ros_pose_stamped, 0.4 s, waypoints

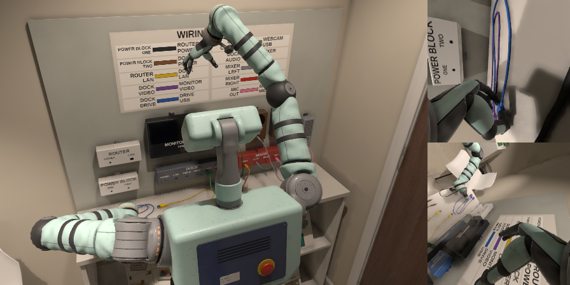R 527 -82 620, 45 -30 -84, 27 94 -19, 81, tips 13 -10 103, 18 89 104, 3 90 105. L 521 332 1, 8 61 -79, -100 8 -4, 5, tips 14 -26 90, 16 -51 91, 5 -37 57. Base. Camera -509 249 921, 82 -30 -48, -34 -94 1
right_pose: {position: {x: 0.5271, y: -0.0821, z: 0.6204}, orientation: {x: 0.110, y: 0.953, z: -0.127, w: 0.253}}
right_gripper: {position: 0.0806}
right_thumb: {thumb_x: 0.0126, thumb_y: -0.0104, thumb_z: 0.1033}
right_index: {index_x: 0.0178, index_y: 0.0890, index_z: 0.1043}
right_middle: {middle_x: 0.0034, middle_y: 0.0896, middle_z: 0.1053}
left_pose: {position: {x: 0.5209, y: 0.3324, z: 0.0010}, orientation: {x: -0.644, y: 0.692, z: 0.208, w: 0.252}}
left_gripper: {position: 0.0049}
left_thumb: {thumb_x: 0.0141, thumb_y: -0.0261, thumb_z: 0.0896}
left_index: {index_x: 0.0157, index_y: -0.0507, index_z: 0.0909}
left_middle: {middle_x: 0.0054, middle_y: -0.0366, middle_z: 0.0570}
base: {forward: 0.0000, left: 0.0000, turn_left: 0.000}

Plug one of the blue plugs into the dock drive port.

right_pose: {position: {x: 0.5275, y: -0.0817, z: 0.6203}, orientation: {x: 0.110, y: 0.953, z: -0.126, w: 0.253}}
right_thumb: {thumb_x: 0.0126, thumb_y: -0.0103, thumb_z: 0.1033}
left_pose: {position: {x: 0.5205, y: 0.3335, z: 0.0073}, orientation: {x: -0.643, y: 0.692, z: 0.209, w: 0.251}}
left_gripper: {position: 0.0000}
left_thumb: {thumb_x: 0.0173, thumb_y: -0.0457, thumb_z: 0.0792}
left_index: {index_x: 0.0191, index_y: -0.0327, index_z: 0.0795}
left_middle: {middle_x: 0.0054, middle_y: -0.0371, middle_z: 0.0539}
